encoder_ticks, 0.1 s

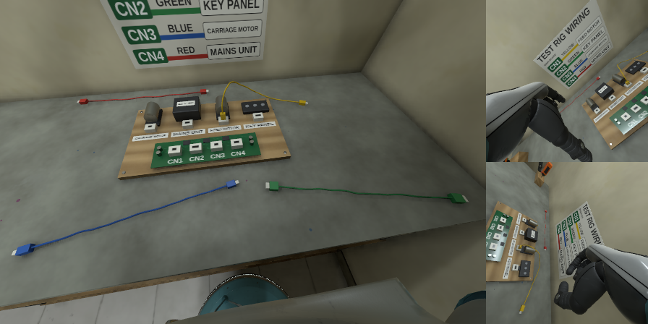R joints 130 36 -55 78 90 -101 -7, 595 -209 1123, 16 -13 -98, 64 76 0, 8, tips 18 30 107, 18 64 108, 7 43 74. L joints 139 46 -59 110 93 -115 63, 476 216 1105, 0 0 -100, -100 0 0, 72, tips 15 12 123, 15 -106 124, 6 -44 74. Torso joints 105. Base. Camera 238 -11 1141, 56 -8 -83, -15 -99 0
3528,2458,1425,2938,3070,896,1966,8,18,30,107,18,64,108,7,43,74,3624,2577,1374,3304,3109,738,2766,72,15,12,123,15,-106,124,6,-44,74,105,0,0,2048

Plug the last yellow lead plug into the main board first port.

3526,2461,1426,2939,3071,897,1963,8,18,30,107,18,64,108,7,43,74,3625,2574,1373,3303,3109,737,2768,72,15,12,123,16,-106,124,6,-44,75,105,0,0,2034
